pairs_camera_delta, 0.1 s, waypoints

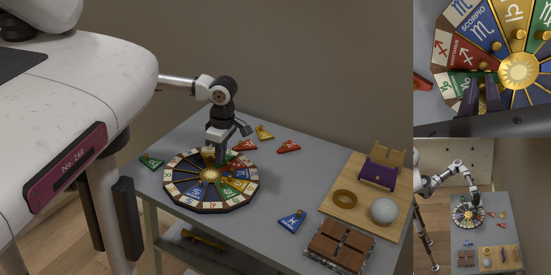R 42 61 1136, -1 82 57, -46 50 -73, 11. Base. Camera 1609, 1 -82 -57

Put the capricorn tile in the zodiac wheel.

position x=+0 y=+3 z=+2 rotation rx=+0.1 ry=-0.1 rz=-0.1 grip=-11 | base forward=-1 left=+0 turn_left=+0.0
